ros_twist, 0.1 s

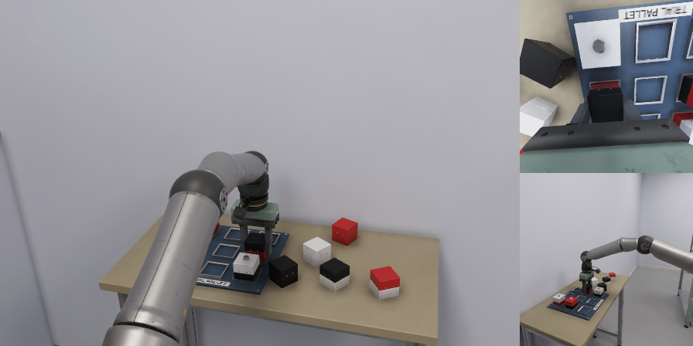R 747 41 40, 2 0 -100, 0 100 0, 50. Base. Camera -368 -335 775, 87 28 -41, 29 -96 -4

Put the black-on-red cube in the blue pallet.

twist: {linear: {x: -0.003, y: -0.001, z: -0.025}, angular: {x: 0.04, y: -0.01, z: 0.00}}
gripper: {position: 0.038}
cmd_vel: {linear: {x: 0.000, y: 0.000}, angular: {z: 0.00}}
